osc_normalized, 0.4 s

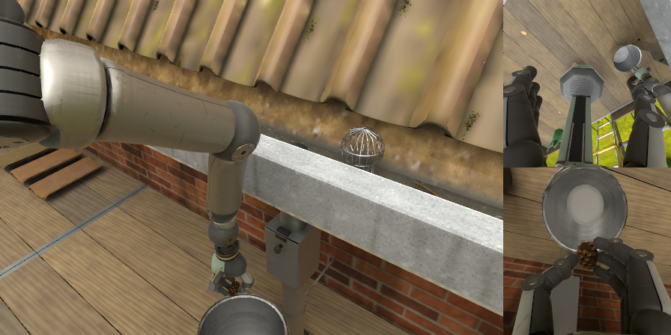R 414 -429 476, 9 -3 -100, 44 90 1, 24, tips 0 -21 145, 23 17 146, 0 21 147, -23 15 145. L 559 -27 1086, 0 0 -100, 0 -100 0, 126, tips 0 76 145, 23 -74 147, 0 -74 147, -23 -74 147. Camera -295 -461 1352, 82 -4 -57, -9 -99 -6

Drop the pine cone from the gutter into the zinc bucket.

[-0.022, -0.037, -0.193, 0.000, 0.022, -0.013, 0.84, 0.000, -0.045, 0.019, 0.000, 0.022, 0.010, 0.000, 0.047, 0.019, 0.000, 0.000, 0.000, 0.000, 0.000, 0.000, 0.000, 0.000, 0.000, -1.00, 0.000, 0.000, 0.000, 0.000, 0.000, 0.000, 0.000, 0.000, 0.000, 0.000, 0.000, 0.000]
